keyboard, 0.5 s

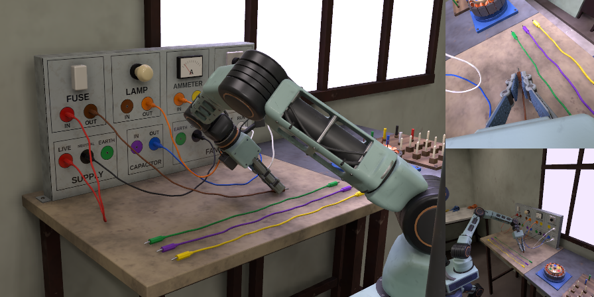R 139 479 1348, 64 71 30, 42 0 -91, 10. Base. Camera 504, 1 28 96, 100 -2 0

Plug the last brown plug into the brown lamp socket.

> a22 r58 s5 q14 x10
